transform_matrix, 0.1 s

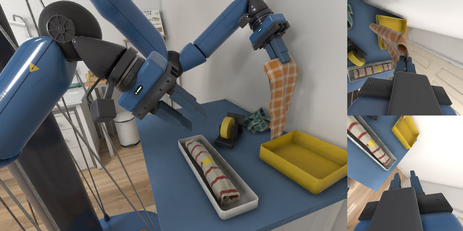R 426 -19 257, 66 29 -70, 72 4 69, 29. L 612 299 297, 42 -48 -77, 51 -58 64, 8. Base. Camera 500 -292 397, -34 84 -42, 94 33 -10
right matrix: -0.226 0.719 0.657 0.426 0.956 0.036 0.290 -0.019 0.185 0.694 -0.696 0.257; gripper: 0.029
left matrix: 0.756 0.507 0.415 0.612 0.655 -0.582 -0.482 0.299 -0.002 0.636 -0.772 0.297; gripper: 0.008
base: 0.000 0.000 0.000

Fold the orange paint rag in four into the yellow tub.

left matrix: 0.756 0.506 0.415 0.604 0.654 -0.583 -0.482 0.307 -0.003 0.636 -0.772 0.297; gripper: 0.005
